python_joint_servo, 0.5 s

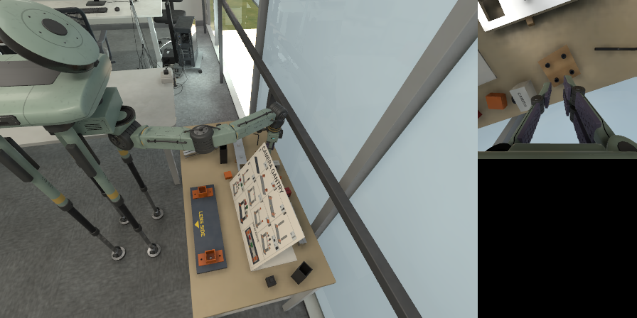R joints 26 99 -94 51 100 -93 41, 901 -3 66, -1 1 -100, 29 96 1, 21. Torso joints 620. Base. Camera 587 -794 939, 12 64 -76, 99 -14 4
arm.servo_j([0.452, 1.727, -1.647, 0.885, 1.753, -1.616, 0.724])
arm.gripper.move(0.021)
torso.move(0.620)
base.move(0.000, 0.000, 0.000)

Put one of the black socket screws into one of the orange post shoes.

arm.servo_j([0.450, 1.723, -1.649, 0.882, 1.740, -1.602, 0.722])
